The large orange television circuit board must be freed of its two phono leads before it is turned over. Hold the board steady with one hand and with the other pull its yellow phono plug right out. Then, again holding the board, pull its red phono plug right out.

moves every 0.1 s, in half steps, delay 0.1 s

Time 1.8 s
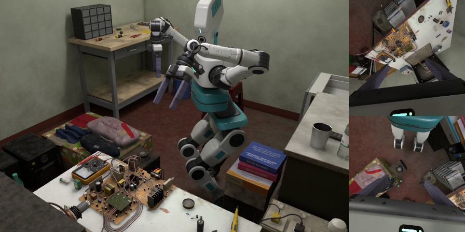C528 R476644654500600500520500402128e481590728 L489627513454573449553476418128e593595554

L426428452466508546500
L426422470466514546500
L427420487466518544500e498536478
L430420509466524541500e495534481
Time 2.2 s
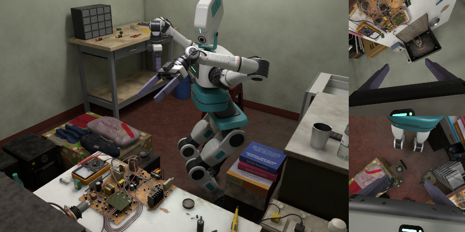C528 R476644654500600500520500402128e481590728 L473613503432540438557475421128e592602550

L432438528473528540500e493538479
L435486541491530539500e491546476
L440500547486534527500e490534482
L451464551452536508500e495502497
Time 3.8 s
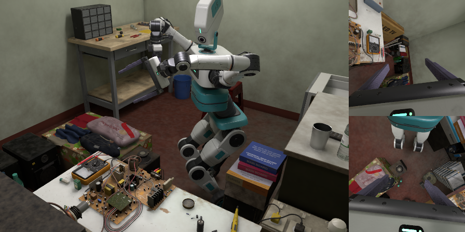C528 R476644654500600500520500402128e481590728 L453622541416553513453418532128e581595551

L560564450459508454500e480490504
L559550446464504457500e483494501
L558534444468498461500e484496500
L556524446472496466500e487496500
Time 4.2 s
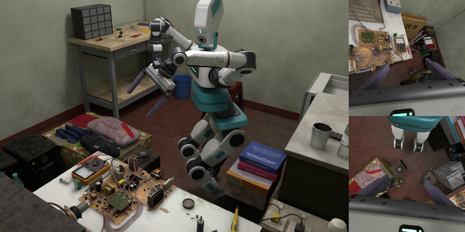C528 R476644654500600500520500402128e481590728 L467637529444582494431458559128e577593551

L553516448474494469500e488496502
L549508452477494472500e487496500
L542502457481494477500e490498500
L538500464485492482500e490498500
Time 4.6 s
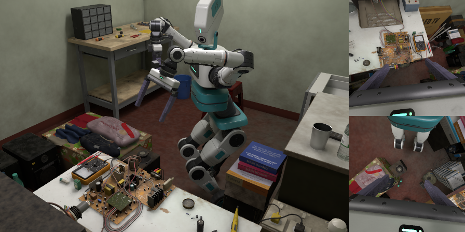C528 R476644654500600500520500402128e481590728 L477640519461589478423482562128e575593551

L530498473487494485500e493498501
L522496479490496488500e493498501
L516498484494496492500e496498501
Le497498500
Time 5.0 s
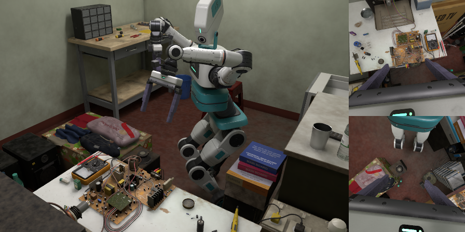C528 R476644654500600500520500402128e481590728 L484640512473591467419498559128e574593551

L502500499
L500500500
hold
hold
hold
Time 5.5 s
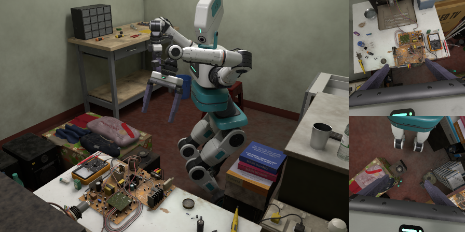C528 R476644654500600500520500402128e481590728 L485640511475591466419499558128e573593551

R500506500e500508500 L500506500499500498500e498508501
R500518500e500518500 L500518500e498518501
R500528500e500528500 L500528500e500528500
R500536500e500536500 L500536500e500536500
R500544500e498542501 L500544500e502542499
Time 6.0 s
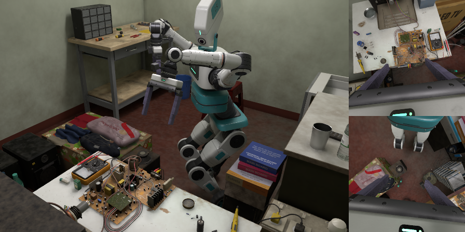C528 R476648654500600500520500402128e481594728 L485643511476591465419500558128e573596551

R500550500e497544503 L500550500e503544497
R500546500e498542501 L500546500e502542499
R500542500e500542500 L500544500e502542499
R500540500e500540500 L500542500e500540500
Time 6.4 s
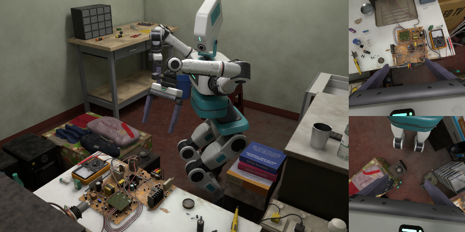C528 R476659654500600500520500402128e481605728 L485655511476591465419500558128e573608551

R500538500e500540500 L500538500e500538500
R500536500e502538499 L500536500e500538500
R500538500e500540500 L500538500e500540500
R500540500e500540500 L500538500e500540500
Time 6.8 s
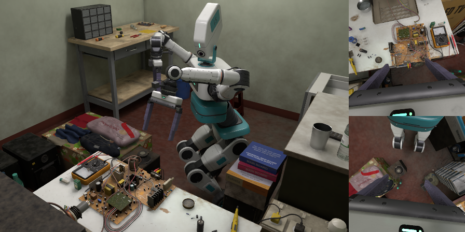C528 R476667654500600500520500402128e481612728 L485662511476591465419500558128e573614551

R500542500e500540500 L500540500e500540500
R500538500e501538502 L500540500e500540500
R500538500e500540500 L500540500e500540500
R500540500e500540500 L500540500e500540500
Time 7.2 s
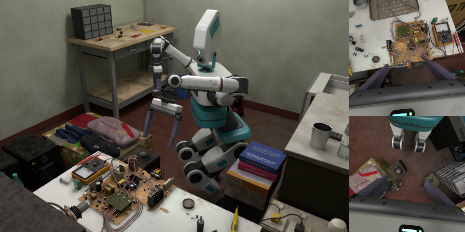C528 R476677654500600500520500402128e481623728 L485672511476591465419500558128e573625551

R500542500e500540500 L500540500e500540500
R500540500e500540500 L500540500e501540502
R500540500e500540500 L500540500e501540502
R500538500e500540500 L500540500e500540500
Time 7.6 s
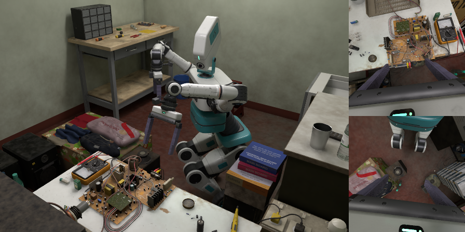C528 R476686654500600500520500402128e481632728 L485681511476591466419500558128e574634551

R500538500e500540500 L500538500e500540500
R500540500e500540500 L500540500e500540500
R500538500e502538499 L500538500e500538500
R500528500e504534499 L500528500e500534503
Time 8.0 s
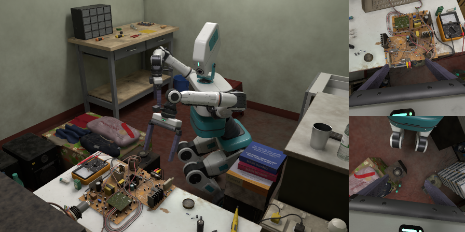C528 R476693654500600500520500402128e481638728 L485689511476591465419500558128e573641551

R500516500e504526499 L500516500e498524504
R500508500
hold
hold
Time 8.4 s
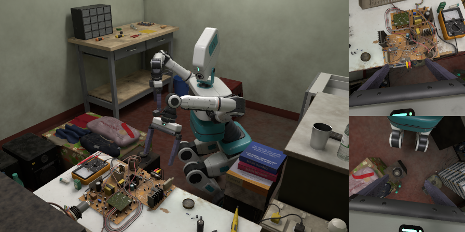C528 R476697654500600500520500402128e481644728 L485693511476591466419500558128e573646551

hold
hold
L495520478501500502460
R500500500 L491538461501500502460
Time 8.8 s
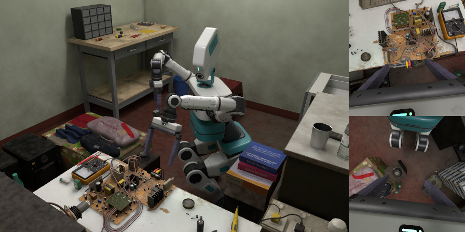C528 R476697654500600500520500402128e481644728 L485693511475591466419500558128e573647551

L493550470500500500460
L498552491
L500550500
L500544500500500500460
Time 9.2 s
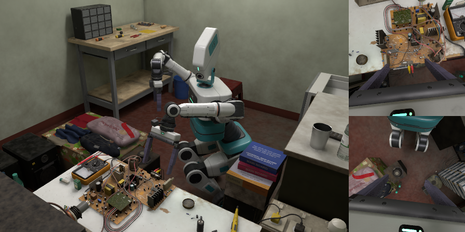C528 R476697654500600500520500402128e481644728 L483702506475591466419500558114e572650548

L500532500500500500476
L498524501
L500518500
L500512500
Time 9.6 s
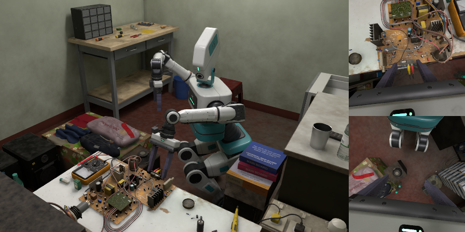C528 R476697654500600500520500402128e481644728 L483710506475591466419500558068e573653547

hold
hold
L500500500500500500460
L500500500500500500460
L500500500500500500460
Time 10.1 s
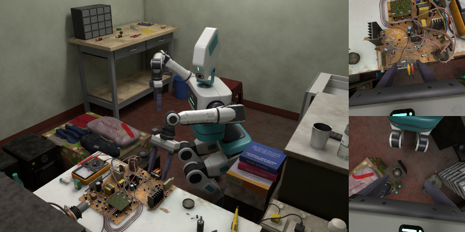C528 R476697654500600500520500402128e481644728 L483711506475591466419500558068e573653546

hold
L500500500500500500460
L500500500500500500490
L500500500500500500490
L500500500500500500490
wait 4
R502506480483502498460 L501500507500498500500
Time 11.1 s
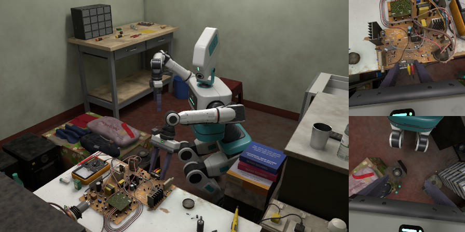C528 R476697654500600500520500402128e481644728 L483711506475591466419500558053e573653546

R503512456469504497460 L501500514500494500500
R503518438463504497460 L503500529500490500500
R504522424462504495500 L503500539500486500500
R504524417461504496460e482528510 L503500547500482500500
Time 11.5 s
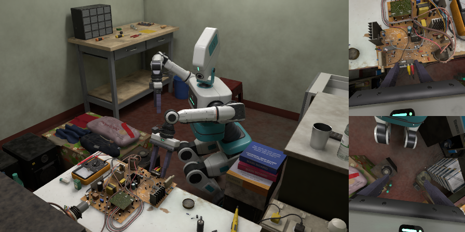C528 R477701641502597475517475405103e477649732 L484711511478590463415500552053e573650548

R504524417461504496460 L501500551502482499500
R505522415462504498460 L499500552502482499500
R502520415461506496464 L498500551502480499500
R504518414461506496500 L497500549500480500500
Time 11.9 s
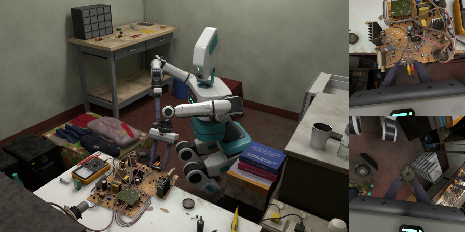C528 R478706622503586449513449415028e473656732 L484711521484591461408500538054e569644552

R502516415461504496500 L495500548500480500500
R504514417461504496500e486534486 L494500546502482499500
R501512416461504496500 L494500544502482499500e473484515
R502510415462504498500 L493500542502482499500e471494509
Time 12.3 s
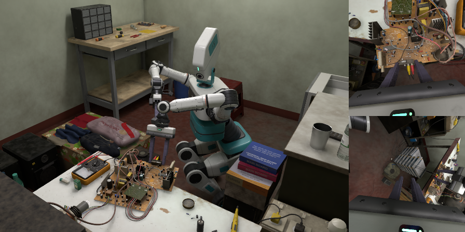C528 R478709606503570429509429430028e471662730 L483711530489590459403500525053e565639556

R501510416462506498500 L491500539500480500500e470500504
R499506418461506496500 L489500537500480500500e467502501
R502504418461504496500 L487500534500482500500e464504501
R504504417462502498500 L486500533500482500500e464506501
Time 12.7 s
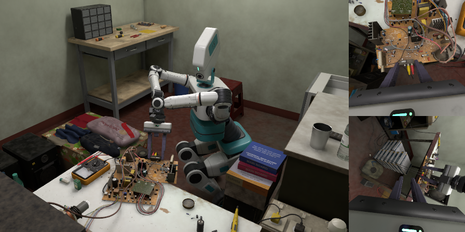C528 R479711586502544410505410456028e468671721 L480711539497590458400500508053e556639557

R502502418462504498500 L484500531500482500500e463506502
R498496419461506496500 L485500526503482500500e467504504
R495494421461506496500 L487500521503484500500e471504506
R496492439461506496500 L492500515501490502500e481506502
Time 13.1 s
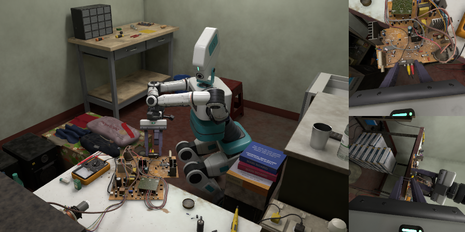C528 R479710570501521402502402479028e468693712 L477711544502590457400500496053e550639558

R495492460463506497500e553650467 L495500509501492502500e487508497
R495496481477504498500 L498500507
R495500494492504499500
R499498498497502500500
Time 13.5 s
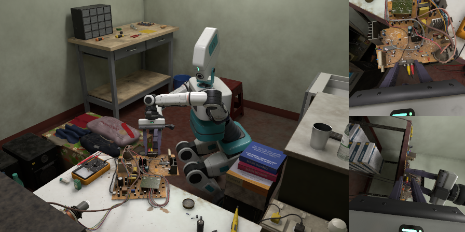C528 R478709563498501400500400499028e476720705 L477712546504590457400500491053e547640559

R500500500 L500500500
hold
R500500500500500500492
R502500483
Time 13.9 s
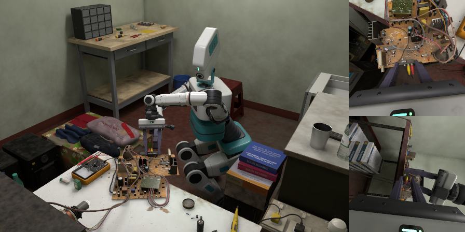C528 R478709563498500400500400500028e476721705 L477711546504590458400500491053e547640559

R502500459498500501500e517496460
R502498449e522494451
R497498456e517488458
R493500470e507480471
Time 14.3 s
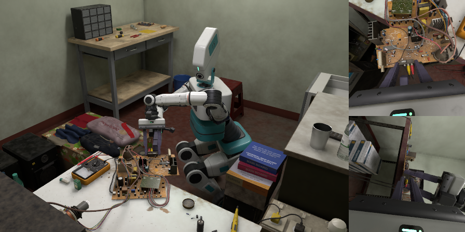C528 R478709554498499400500400501020e480719696 L477711546504590458400500491053e547640559

R488500482e502480483
R488500492e499486493
Re499494498
hold
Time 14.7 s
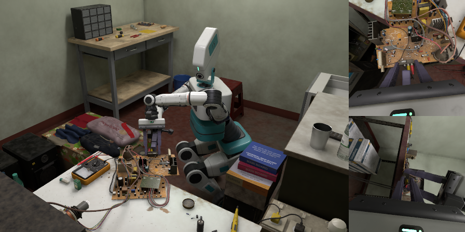C528 R477709551498499400500400501020e480716694 L477711546504591458400500491053e547640559

R499500498501500502480
hold
R500500500
hold
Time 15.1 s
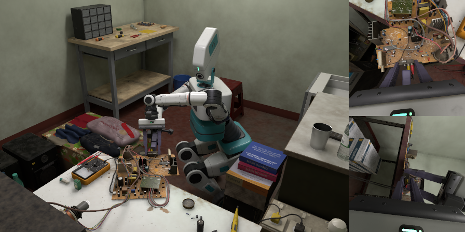C528 R476709551498500400501400500010e479715694 L477711546504591458400500491053e547640559

hold
hold
hold
hold
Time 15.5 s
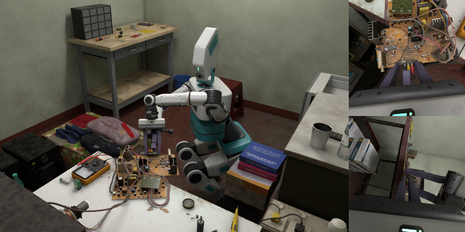C528 R477709551498500400501400500009e480715694 L477711546504591458400500491053e547640559

R500500503
R499500508
R498500517
R498500523
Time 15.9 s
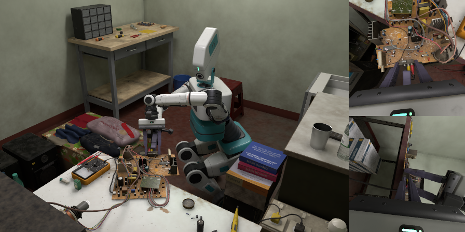C528 R476709553498500400501400500009e479716695 L477711546504591458400500491053e547640558

R497500528
R497500531e493520529
R499500521
R501500507
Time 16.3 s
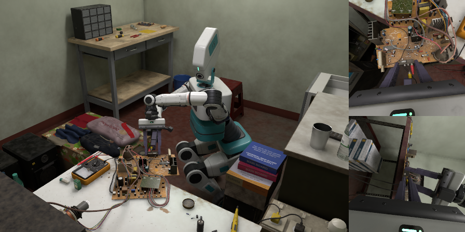C528 R476709558498500400501400500009e477718700 L477711546504591458400500491053e547641559

hold
hold
L502500496500504500500
L507500489500508500500
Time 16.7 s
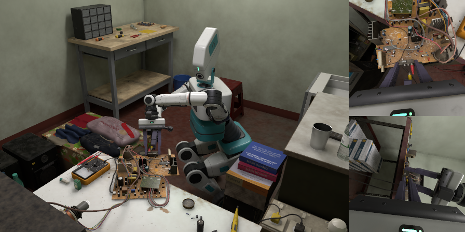C528 R476709559498500400501400500009e477719701 L477711546504591458400500491053e547641559

L514500476500518500500
L519500463500524500500
L520500455500528500500
L517500455500526500500
